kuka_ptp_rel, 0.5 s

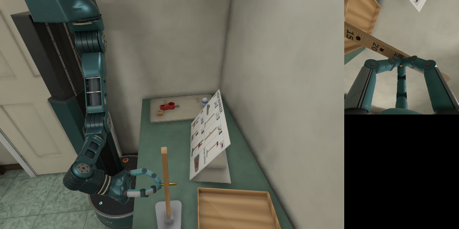R joints 69 33 69 49 -95 -80, 468 -375 971, 95 31 -1, 1 0 100, 1, tips 0 -10 150, 7 4 149, -7 4 149. Torso joints 663. Base. Camera 624 -687 1517, -23 76 -61, 96 26 -4

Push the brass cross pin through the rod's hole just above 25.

GRIP(2.6)
SET_thumb({thumb_x 0.0, thumb_y -23.8, thumb_z 16.3})
SET_index({index_x 27.0, index_y 17.0, index_z 24.0})
SET_middle({middle_x -27.1, middle_y 16.1, middle_z 23.1})
